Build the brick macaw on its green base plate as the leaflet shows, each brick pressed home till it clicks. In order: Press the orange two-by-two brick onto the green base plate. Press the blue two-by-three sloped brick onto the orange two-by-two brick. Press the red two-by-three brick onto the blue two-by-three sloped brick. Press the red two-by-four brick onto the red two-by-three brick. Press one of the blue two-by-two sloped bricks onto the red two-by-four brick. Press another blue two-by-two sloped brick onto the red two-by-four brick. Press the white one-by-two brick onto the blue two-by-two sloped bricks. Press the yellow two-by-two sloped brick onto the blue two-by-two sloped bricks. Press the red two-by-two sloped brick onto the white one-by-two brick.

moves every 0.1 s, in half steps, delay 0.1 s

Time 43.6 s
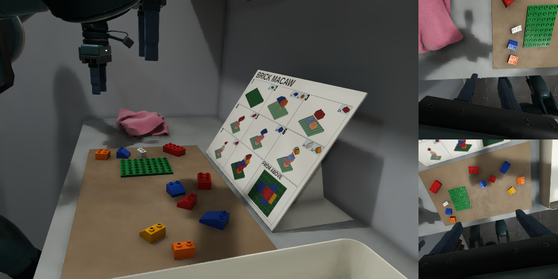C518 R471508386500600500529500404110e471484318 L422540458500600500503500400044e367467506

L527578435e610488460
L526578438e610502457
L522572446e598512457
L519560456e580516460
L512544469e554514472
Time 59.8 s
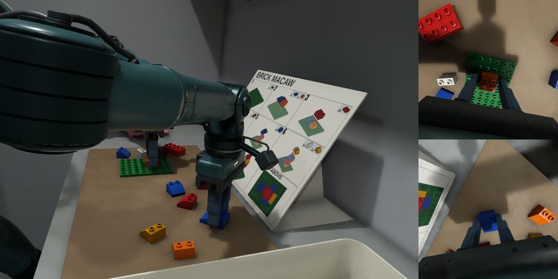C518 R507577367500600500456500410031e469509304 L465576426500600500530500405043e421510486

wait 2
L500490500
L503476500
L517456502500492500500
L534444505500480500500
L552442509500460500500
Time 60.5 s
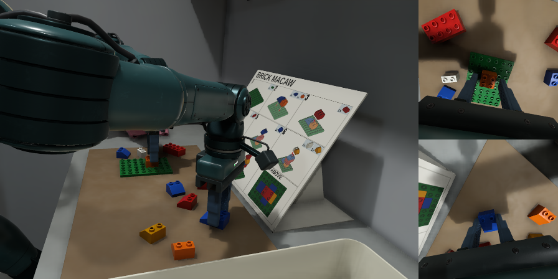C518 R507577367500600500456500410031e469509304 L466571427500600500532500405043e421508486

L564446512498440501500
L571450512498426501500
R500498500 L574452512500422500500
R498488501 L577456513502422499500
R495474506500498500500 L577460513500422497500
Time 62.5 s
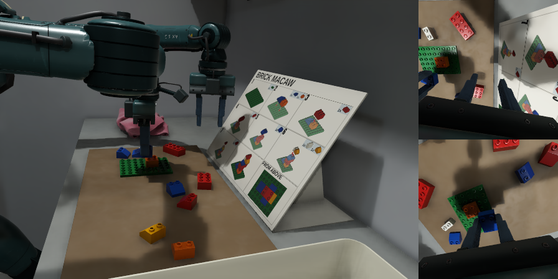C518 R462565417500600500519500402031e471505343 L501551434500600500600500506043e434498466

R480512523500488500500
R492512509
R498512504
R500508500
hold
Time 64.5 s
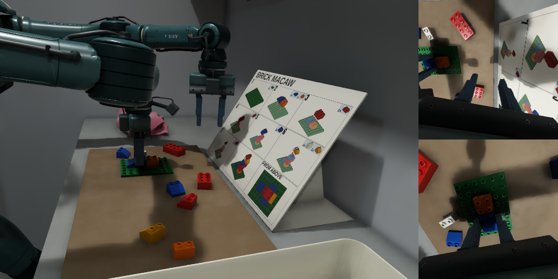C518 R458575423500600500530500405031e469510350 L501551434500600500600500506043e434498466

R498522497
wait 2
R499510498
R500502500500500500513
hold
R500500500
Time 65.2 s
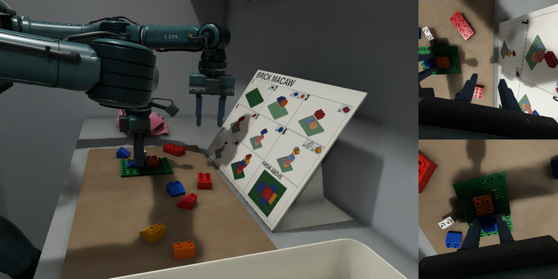C518 R458576423500600500530500405034e469511350 L501552434500600500600500506043e434498466

hold
R500496500
R500486500
R501474494500502500500
R507464470500504500500
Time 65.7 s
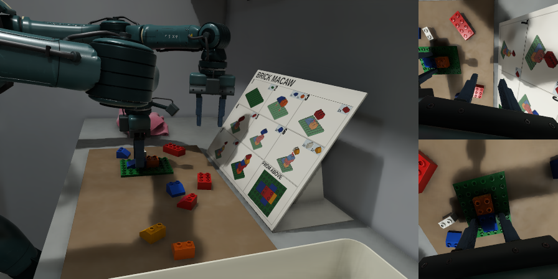C518 R458575423500600500530500405044e469510350 L501551434500600500600500506043e434498466

R514460442500510500500
R522466419500520500500
R522474406500530500500 L500500497
R523478400498534501500 L499504488
R523480400498536501500 L498510474
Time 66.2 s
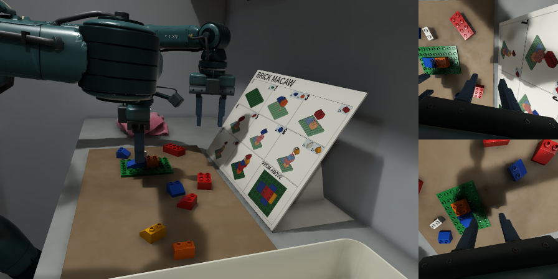C518 R462566407500600501516501401044e473505333 L501551434500600500600500506043e434498466

R523484400500536500500 L496522451
R525486399499536498500 L494532432
R525486399497536500500 L492540419
R523486400498538501500e470488403 L492546416
R523488400500536500500e464484405 L494546425
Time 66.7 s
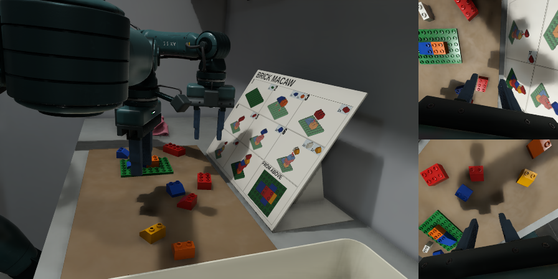C518 R469561381500600500483500402044e470503306 L500558419500600500600500506043e436502459

R523490398500536500500 L496542441
R523492398498536501500 L498534464
R521496402498536501500 L498526484
R520500413497536500500 L498512494500500500500
R517504425497534500500
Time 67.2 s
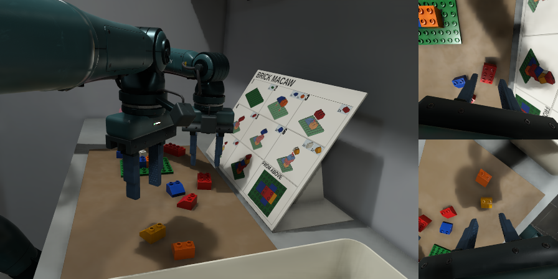C518 R476558354500600501451500413044e458501281 L500568406500600500600500506043e438507449

R512508449500526500500 L500500500
R507510472500516500500
R504506489500508500500
hold
hold
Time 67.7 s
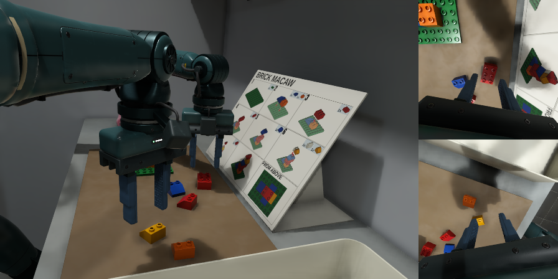C518 R479560342500600500434500425044e451502273 L499568406500600500600500506043e438507449

hold
L502514499
L502528499
L502536499
L501536502
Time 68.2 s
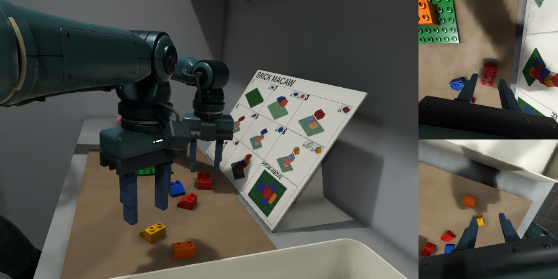C518 R479560342500600500434500425044e451502273 L500572406500600500600500506043e438508448

L500530500
L500522500
L502512499
L500504500
hold
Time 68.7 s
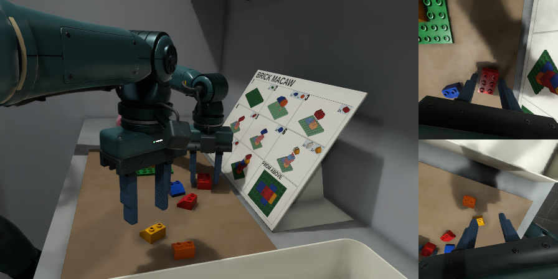C518 R479560342500600500434500425044e451502273 L500578406500600500600500506043e438512447

L500498500500500500460
L500500500500500500460
L500500500500500500461
hold
hold
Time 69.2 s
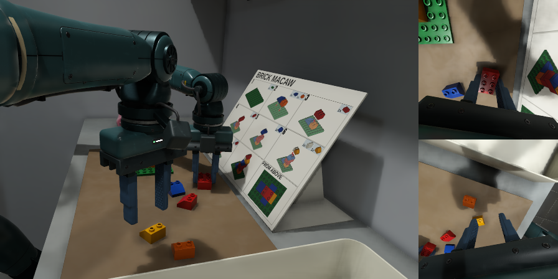C518 R479560342500600500434500425044e451502273 L500578406500600500600500506030e438512447

hold
L500490500
L494478502500504500500
L477466512500518500500
L458462527501536502500
L442464536501554502500
L434470539501566502500
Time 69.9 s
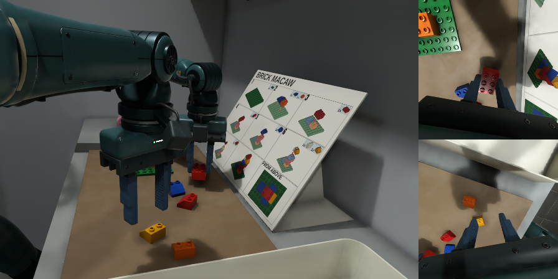C518 R479560342500600500434500425044e451502273 L495572408500600500600500492030e437509455

L430478543501572502500
L428484544501572502500
L426490545501572502500
L427494542500572503500
L434498539500572503500
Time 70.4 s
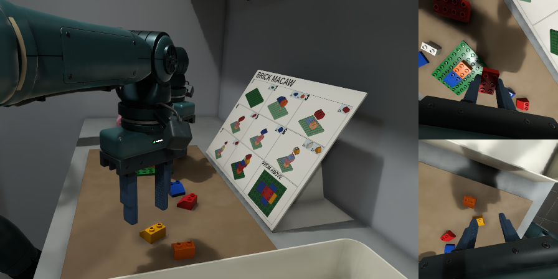C518 R479560342500600500434500425044e451502273 L476566419501600500575499434030e428505476

L447502532501568502500
L464508522501552502500e479496528
L478512511501532502500e490498513
L492512506501516502500e495502506
L498514501e500504500
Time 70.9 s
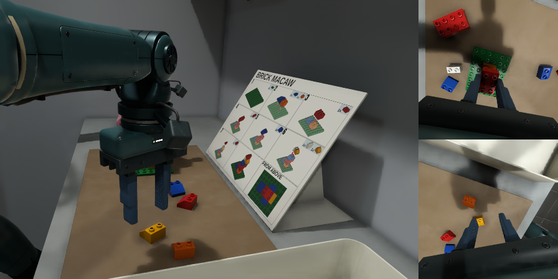C518 R479560342500600500434500425044e451501273 L464566425500600500535500406030e421504487

hold
hold
hold
L500500500
L500502500
L497506500
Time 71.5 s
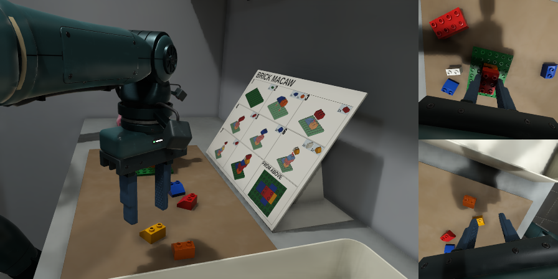C518 R479560342500600500434500425044e451502273 L463568426500600500531500405030e421505487

L497510500
L503512500
L506510501
L501504502
L496502505
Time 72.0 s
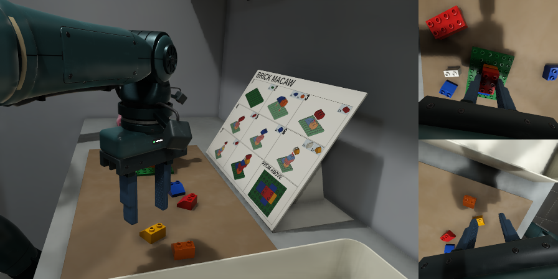C518 R479560342500600500434500425044e451501273 L464570426500600500531500405030e421506486

L497502500
L500502493
L500506493
L499512498
L498516501
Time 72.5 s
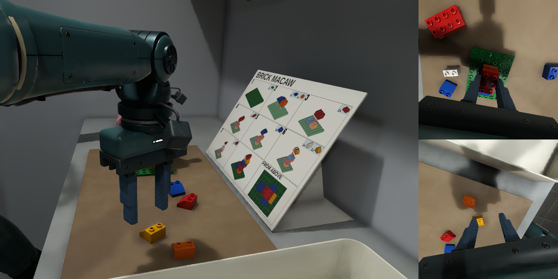C518 R479560342500600500434500425044e451501273 L463570425500600500531500405030e421506486

L497520500
L497522500
hold
hold
L497510500
L496502501500500500510
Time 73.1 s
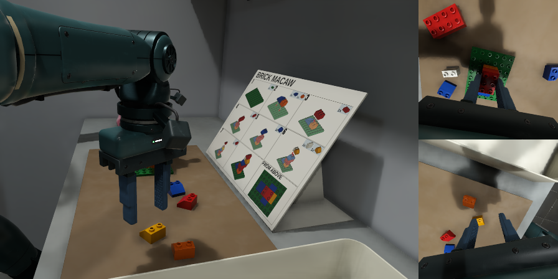C518 R479560342500600500434500425044e451501273 L463571425501600500531500405030e421506486

R500500500
hold
hold
L500498500
L502490499
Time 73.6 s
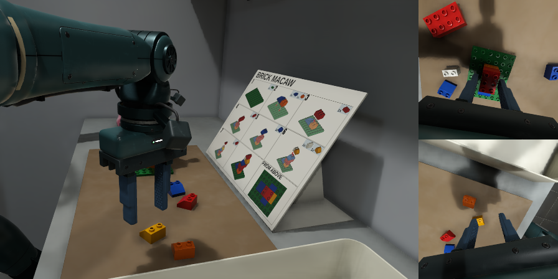C518 R479560342500600500434500425044e451502273 L463571425500600500531500405040e421506487

L502482499
L502472499
L502468499
L503478500
L500492500
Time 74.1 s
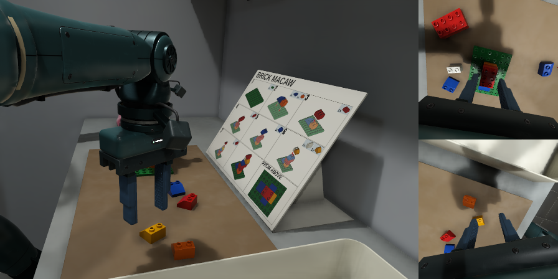C518 R479560342500600500434500425044e451502273 L463565425501600500531500405040e421504487

hold
L500500500501500502472
hold
hold
hold
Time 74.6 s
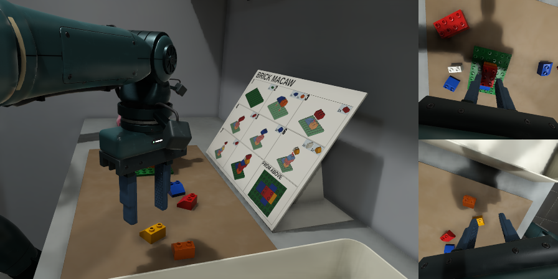C518 R479560342500600500434500425044e451502273 L463565425500600501531501405025e421503486

hold
hold
L500502500
L500506500
L500512500
L500516500
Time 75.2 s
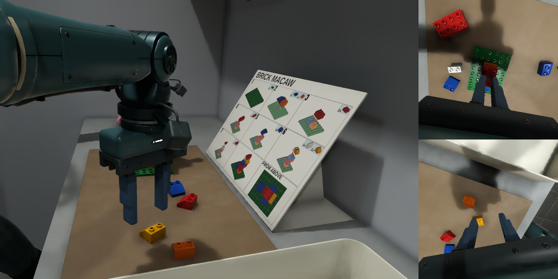C518 R479560342500600500434500425044e451502273 L463566425500600501531501405012e421503486

L498516501
L498514501
L498518501
L498524501
L496530501
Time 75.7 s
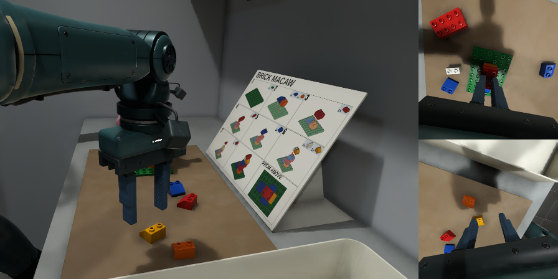C518 R478560342500600500434500425044e451501273 L463567425501600500531500405012e421505486

hold
hold
L497514500500500503487
L498500501
L499496498
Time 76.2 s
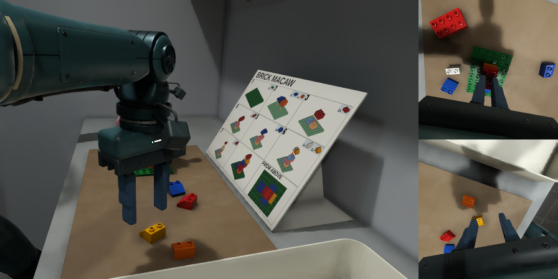C518 R478560342500600500434500425044e451502273 L463568425501600500531500405012e421505487

L500496500500498500511
hold
L500500500500500500500
L500500500
L500498500
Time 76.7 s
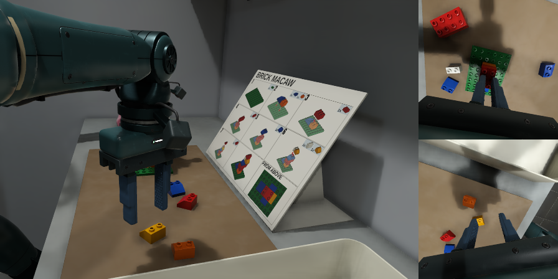C518 R479560342500600500434500425044e451502273 L463567425500600500531500405013e421504487

L500486500
L502472506500498500500
L516466535500492500500
L531472569500482500540
L542492593500464500540
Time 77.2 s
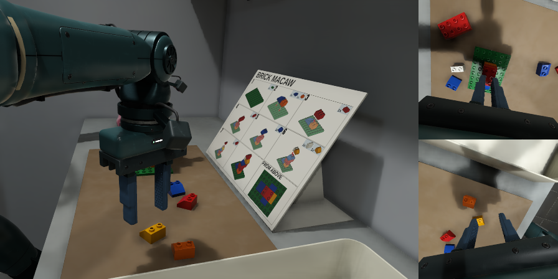C518 R479560342500600500434500425044e451502273 L464562428500600500533500406013e420502488

L545510601500448500540
L544522592500442500540
L536528575500444500539
L521530549500456500500
L512524526499472498500
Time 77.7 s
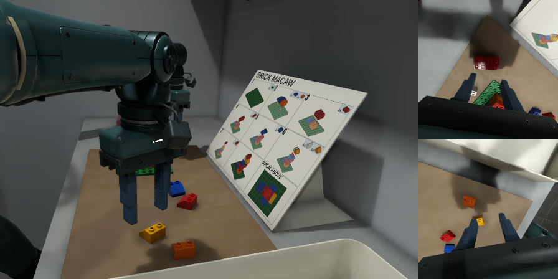C518 R479560342500600500434500425044e451502273 L475565452500600500570500429055e414503494

L504514509
L501504502502496499500
hold
hold
L500500500
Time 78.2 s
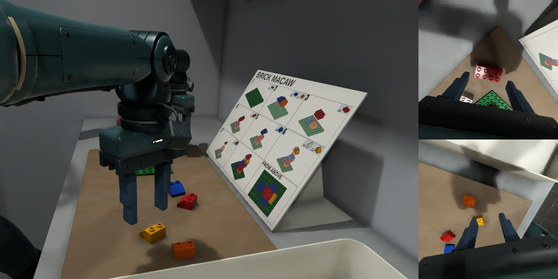C518 R479560342500600500434500425044e451502273 L476568455500600500579500439076e413505495

hold
L500508500
L501520502
L501532502
L501538502
L500536500
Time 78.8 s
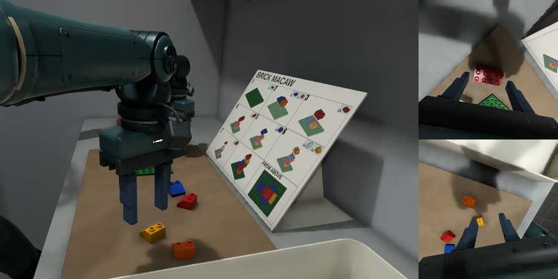C518 R479560342500600500434500425044e451502273 L476573456500600500579500439076e413507494

L500526500
L500516500
hold
hold
L500500500500500500460
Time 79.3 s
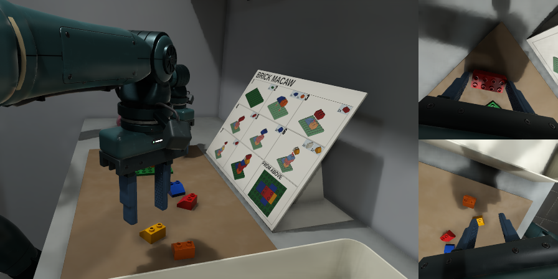C518 R479560342500600500434500425044e451502273 L476578456500600500579500439076e413510494

L500500500500500500460
L500500500500500500460
L500500500500500500460
L500500500500500500490
L500500500500500500490
L500500500500500500490
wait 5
L500486497
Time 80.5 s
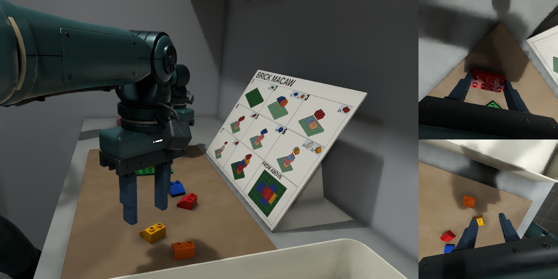C518 R479560342500600500434500425044e451502273 L476578456500600500579500439062e413510494

L497470492500504500500
L486452468500518500500
L474444442500532500500e511470492
L466444418500542500500e519468486
L463454408501548502500
